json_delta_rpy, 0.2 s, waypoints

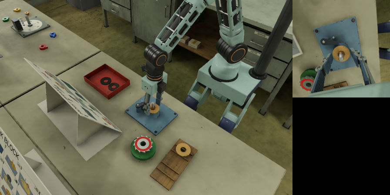R 436 -120 66, 1 0 -100, -100 0 -1, 64. Base. Camera 933 298 835, -49 -46 -74, -68 73 0

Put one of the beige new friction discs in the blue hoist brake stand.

{"arm": {"position": {"x": 0.4, "y": 0.4, "z": -0.2}, "grip": 0.50}, "base": {"forward": -0.4, "left": -0.2, "turn_left": 0.0}}
